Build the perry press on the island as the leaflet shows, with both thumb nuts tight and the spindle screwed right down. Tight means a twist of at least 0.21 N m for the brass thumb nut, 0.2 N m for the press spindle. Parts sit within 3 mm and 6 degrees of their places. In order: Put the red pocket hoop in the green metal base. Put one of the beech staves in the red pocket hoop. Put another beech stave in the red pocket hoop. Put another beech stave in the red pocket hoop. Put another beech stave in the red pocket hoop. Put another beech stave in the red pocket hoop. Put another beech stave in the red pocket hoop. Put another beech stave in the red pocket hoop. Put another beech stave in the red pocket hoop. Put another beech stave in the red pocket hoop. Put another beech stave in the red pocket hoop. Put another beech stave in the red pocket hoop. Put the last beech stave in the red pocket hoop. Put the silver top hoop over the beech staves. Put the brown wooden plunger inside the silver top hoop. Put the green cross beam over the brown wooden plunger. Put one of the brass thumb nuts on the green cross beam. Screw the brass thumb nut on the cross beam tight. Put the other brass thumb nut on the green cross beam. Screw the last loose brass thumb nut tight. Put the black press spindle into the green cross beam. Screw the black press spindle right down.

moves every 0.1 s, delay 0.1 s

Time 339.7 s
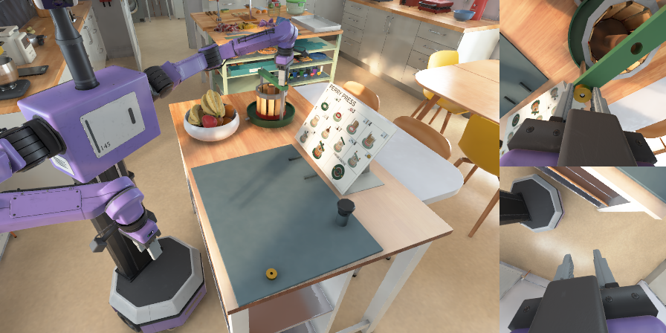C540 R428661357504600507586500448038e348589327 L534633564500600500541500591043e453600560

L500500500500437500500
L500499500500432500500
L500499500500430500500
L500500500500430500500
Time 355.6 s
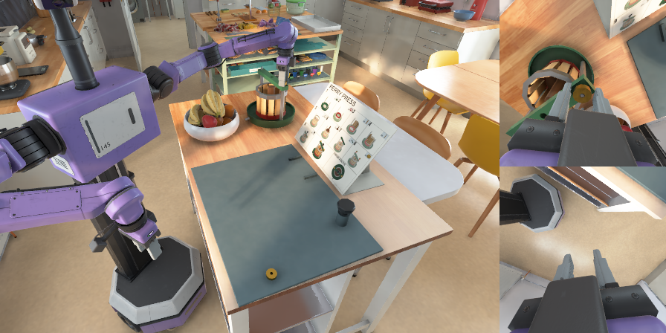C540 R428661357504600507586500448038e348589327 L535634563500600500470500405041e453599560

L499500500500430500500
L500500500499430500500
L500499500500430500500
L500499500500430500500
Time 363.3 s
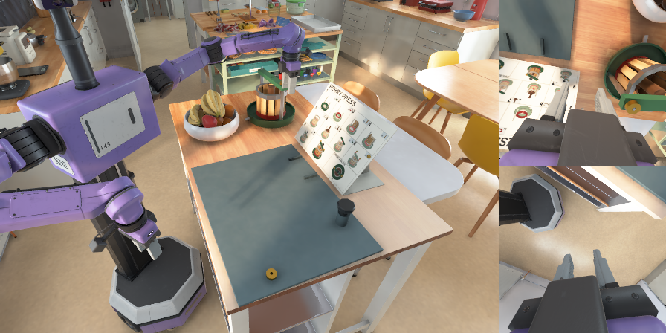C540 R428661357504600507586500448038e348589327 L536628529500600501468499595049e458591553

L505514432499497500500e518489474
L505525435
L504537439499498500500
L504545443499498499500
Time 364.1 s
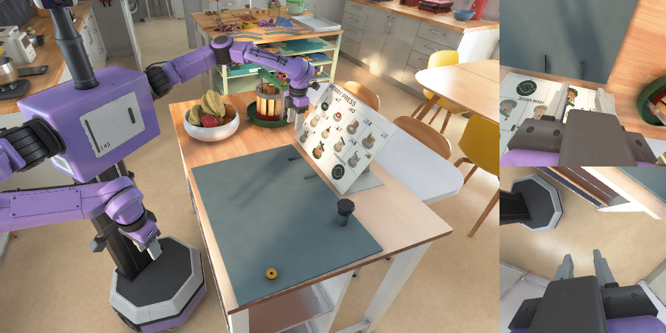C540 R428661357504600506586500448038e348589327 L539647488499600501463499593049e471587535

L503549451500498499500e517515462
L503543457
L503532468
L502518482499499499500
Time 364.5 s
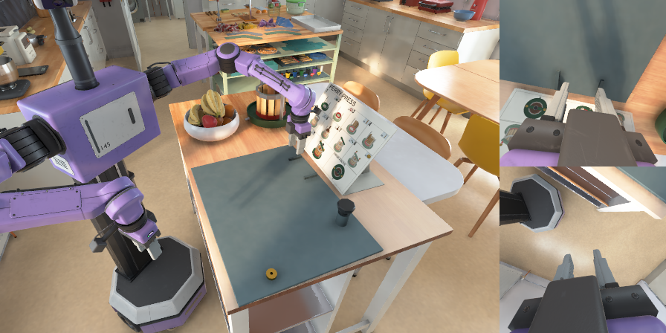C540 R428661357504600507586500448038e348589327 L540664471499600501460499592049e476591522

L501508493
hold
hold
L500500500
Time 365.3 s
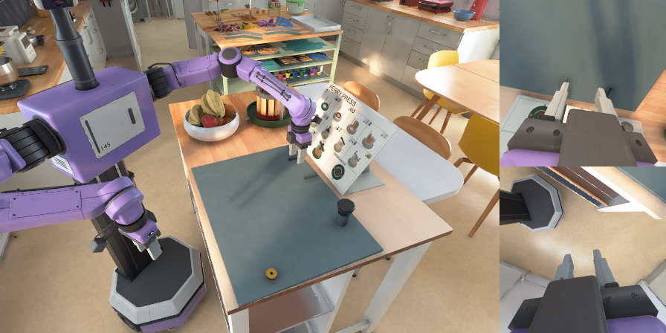C540 R428661357504600507586500448038e348589327 L540669467500600500460500591049e478593518

hold
L501500501
hold
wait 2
B500500499
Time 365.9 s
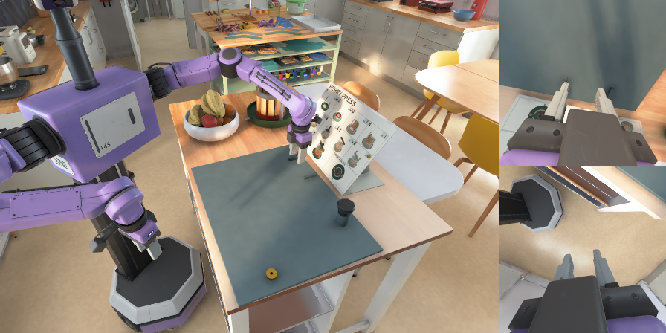C540 R428661357504600507586500448038e348589327 L541669467500600500460500591049e478593518

B500500492
B500500479
R499500499 L499500498 B500500464
B500500450
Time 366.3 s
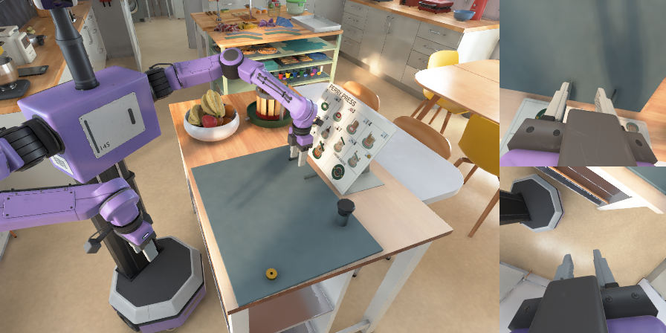C540 R425661355505600506584500445038e345589327 L541669461500600500463500593049e479593516

B500500438
R498500499 L499499498 B500500430
B500500425
L500500499 B500500423
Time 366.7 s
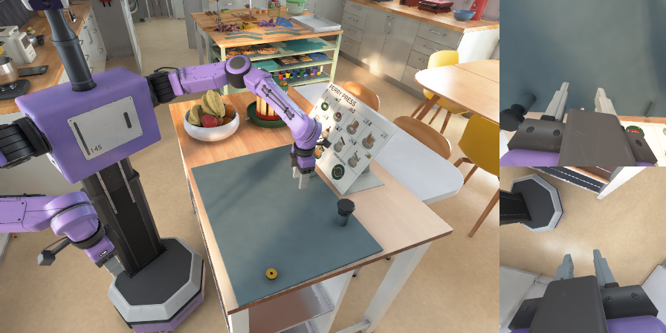C540 R405661345506600506573500431038e323589332 L538669428500600500480500598049e487593495

B500500424
B500500430
B500500438
B500500448
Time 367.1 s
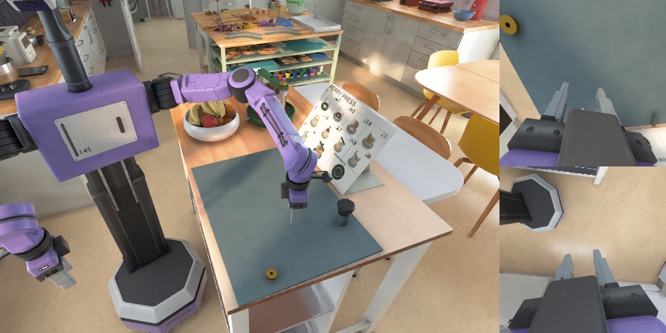C540 R377661338507600504555500416038e292589346 L526669387500600501503499600049e492593461

L501500502 B500500461
B500500477
R502500500 L501500503
L502500503
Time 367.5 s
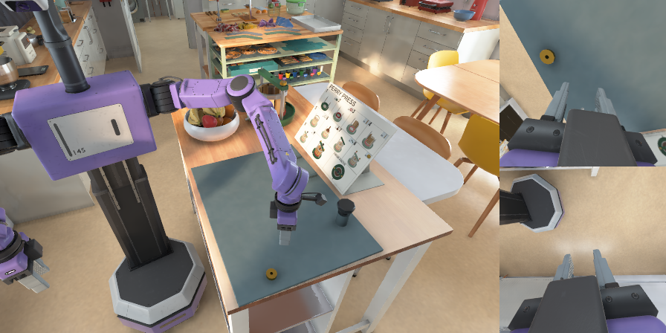C540 R367661337507600504548500412038e283589351 L519669375501600501511499599049e491593451

hold
hold
hold
R499500500
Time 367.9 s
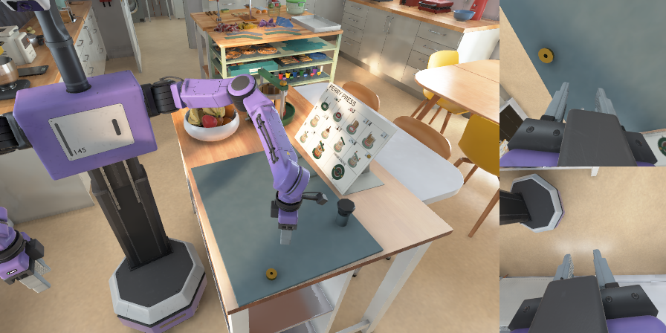C540 R368661337507600503548500412038e283589351 L520669376500600500511500599049e491593452

hold
hold
L497500493
L492500484
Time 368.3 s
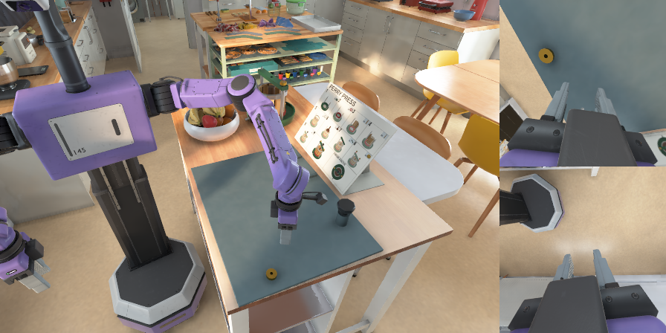C540 R368661337507600503548500412038e283589351 L520669376500600500511500599049e491593452

L484500468500499500500
L479500456
L476502451
L478506455499499500500
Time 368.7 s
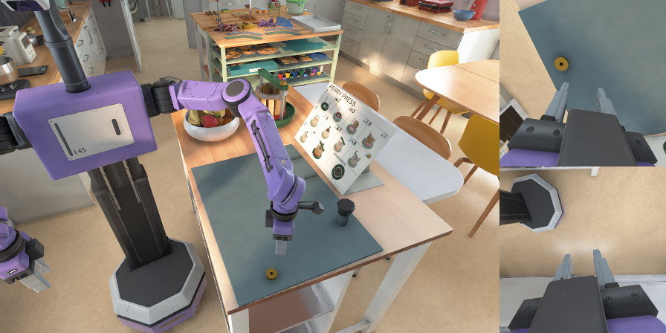C540 R368661337507600503548500412038e283589351 L514669363500600501510499599049e486594440

L484514468499499500500
L491521482
L497520493
L500514498
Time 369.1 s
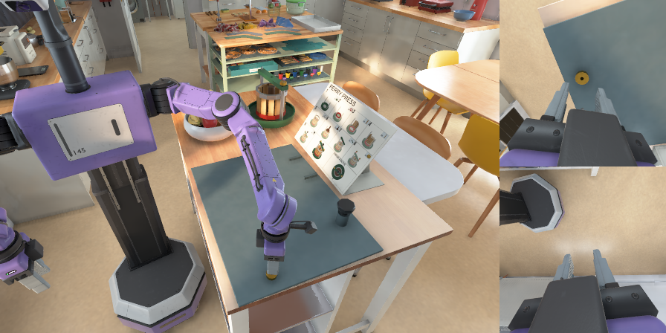C540 R368661337507600503548500412038e283589351 L510675355500600500509500600049e482598431

hold
hold
hold
L500500501500502500500
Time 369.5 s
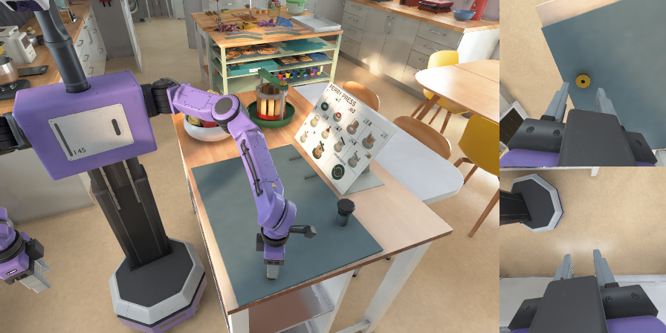C540 R368661337507600503548500412038e283589351 L510676355500600500509500600049e481599431

L500500501500506500500
L499503501500510500500
L498509500500513500500
L498521500500511500500
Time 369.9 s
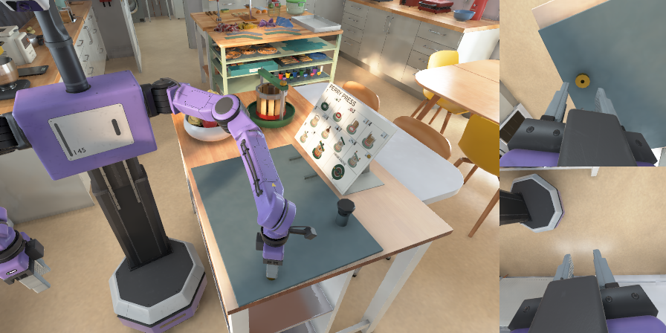C540 R368661337507600503548500412038e283589351 L510677355500600500516500599049e482599431

L499531500500508500500
L500531500
L501524500
L500513500
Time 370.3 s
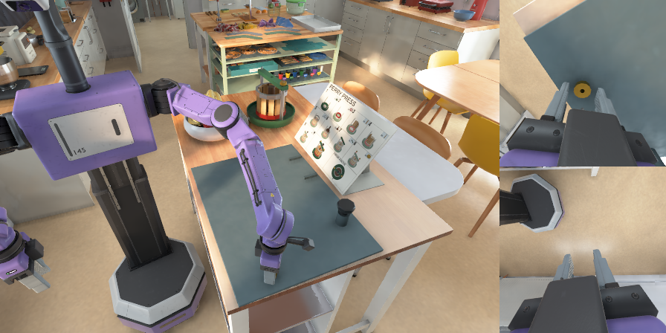C540 R368661337507600503548500412038e283589351 L509686355500600500525500597049e481604429

hold
hold
hold
hold
L500500500500500500460
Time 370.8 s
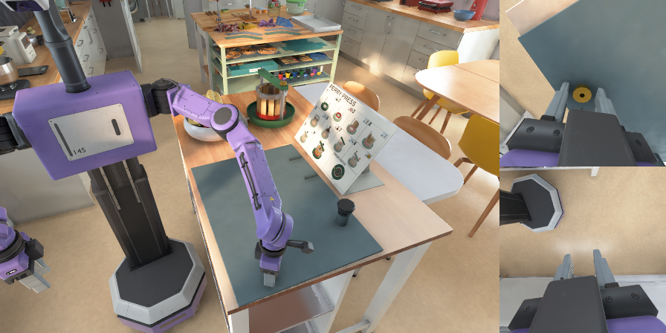C540 R368661337507600503548500412038e283589351 L509688355500600500525500597049e480606429

L500500500500500500460
L500500500500500500460
L500500500500500500490
L500500500500500500490
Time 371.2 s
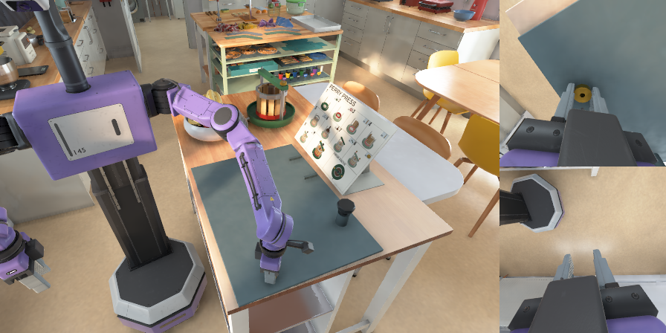C540 R368661337507600503548500412038e283589351 L509688355500600500525500597030e480606429

L500500500500500500490
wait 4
L500492500e503498503
L499482501e505492506
L495464508500498500500e512476518
L490452517500496500500e517464529
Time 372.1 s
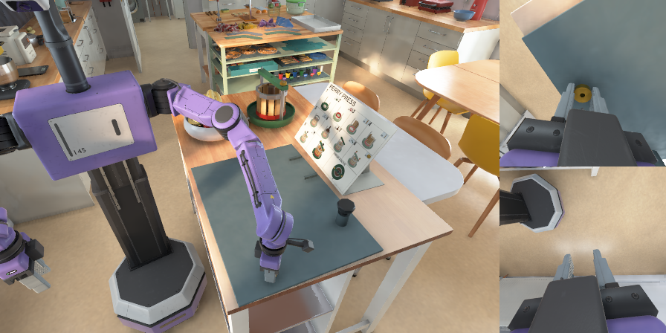C540 R368661337507600504548500412038e283589351 L509683355500600500525500597030e482603431

L480450532500492500500e522457544
L471458545500488501500e522459554
L465474555501486501500e520467560
L461488560501485501500e516476560
